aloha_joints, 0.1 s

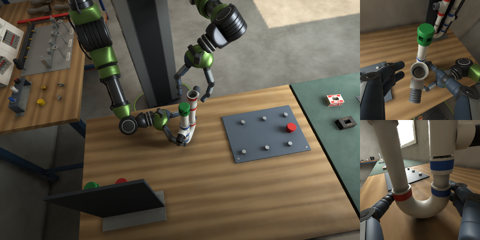R joints 3 9 40 87 -87 -36, 518 -30 51, 69 71 -11, 72 -70 -1, 96, tips 0 -54 145, 12 60 146, -12 59 146. L joints -11 -4 114 57 -92 58, 495 1 235, 53 -45 -72, -62 -78 4, 63, tips 0 41 146, 12 -39 147, -12 -39 147. Torso joints 775. Base. Camera 890 -160 810, -48 13 -87, 38 92 -7
[-0.185, -0.071, 1.989, 0.987, -1.602, 1.005, 0.50, 0.000, 0.041, 0.146, 0.012, -0.039, 0.147, -0.012, -0.039, 0.147, 0.055, 0.164, 0.699, 1.522, -1.511, -0.631, 0.77, 0.000, -0.054, 0.145, 0.012, 0.060, 0.146, -0.012, 0.059, 0.146, 0.775, 0.000, 0.000, 0.000]

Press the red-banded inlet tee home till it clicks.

[-0.226, -0.015, 2.014, 0.923, -1.637, 1.258, 0.52, 0.000, 0.043, 0.146, 0.012, -0.041, 0.147, -0.012, -0.041, 0.147, 0.055, 0.165, 0.695, 1.522, -1.511, -0.631, 0.65, 0.000, -0.014, 0.140, 0.012, 0.021, 0.145, -0.012, 0.024, 0.145, 0.775, 0.000, 0.000, 0.000]
